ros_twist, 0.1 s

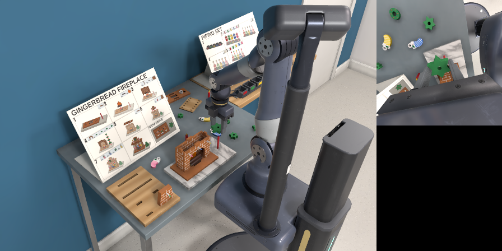R 336 -47 114, 0 0 -100, -100 5 0, 46. Base. Camera -394 841 1060, 55 -54 -63, -70 -71 0

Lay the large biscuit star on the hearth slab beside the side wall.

twist: {linear: {x: -0.026, y: 0.033, z: -0.039}, angular: {x: 0.00, y: 0.00, z: 0.17}}
gripper: {position: 0.042}
cmd_vel: {linear: {x: 0.000, y: 0.000}, angular: {z: 0.00}}
